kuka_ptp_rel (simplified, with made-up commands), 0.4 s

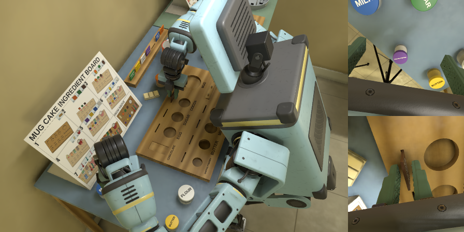R joints 146 21 -106 111 -72 76 -4, 431 -47 57, 0 -1 -100, -100 1 0, 18. L joints 130 78 -73 116 103 -111 -14, 409 406 143, 0 0 -100, -82 -57 0, 110. Torso joints 321. Base. Camera 143 640 941, 22 -54 -81, -93 -37 -1

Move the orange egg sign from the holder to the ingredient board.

R: PTP_REL {A1 4.24, A2 4.97, A3 2.80, A4 -2.34, A5 5.48, A6 5.53, A7 -6.62}
L: PTP_REL {A1 -0.04, A2 -0.08, A3 -0.04, A4 -0.02, A5 -0.04, A6 0.03, A7 0.05}
